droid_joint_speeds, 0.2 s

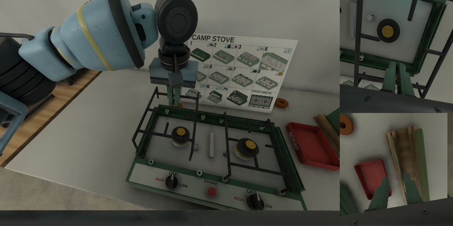R joints 121 74 -76 65 -97 108 2, 463 -647 1049, 0 0 -100, -22 -98 0, 28. L joints 122 10 -79 90 96 -101 68, 470 -12 1047, 0 -2 -100, 21 98 -2, 5. Torso joints 416. Base. Head 0 49. Camera 187 0 1320, 65 0 -76, 0 -100 0

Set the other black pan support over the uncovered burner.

[-0.01, 0.00, -0.01, 0.01, 0.00, -0.01, 0.01, 0.74, -0.17, -0.26, -0.15, -0.01, -0.17, 0.19, 0.20, 1.00, 0.004, 0.000, 0.000, 0.00, 0.00, 0.00]
